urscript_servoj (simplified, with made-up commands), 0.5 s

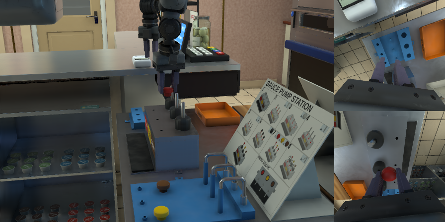R joints 86 26 -103 106 -68 -4 70, 415 -49 236, -3 17 -99, -99 -16 0, 36. L joints 113 65 -130 112 -69 2 14, 416 384 275, 0 0 -100, 86 -51 0, 26. Torso joints 580. Base. Camera 217 -1286 561, 15 94 -31, 99 -16 -2
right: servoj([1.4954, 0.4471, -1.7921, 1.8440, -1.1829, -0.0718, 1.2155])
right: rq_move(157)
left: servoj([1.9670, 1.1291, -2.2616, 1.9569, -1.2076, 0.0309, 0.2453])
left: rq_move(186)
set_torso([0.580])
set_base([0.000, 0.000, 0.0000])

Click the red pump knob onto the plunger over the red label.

right: servoj([1.5135, 0.0824, -1.7696, 1.4827, -1.2003, 0.0322, 1.1768])
right: rq_move(184)
left: servoj([1.9704, 1.1310, -2.2605, 1.9580, -1.2104, 0.0336, 0.2448])
set_torso([0.578])
set_base([0.000, 0.000, 0.0001])
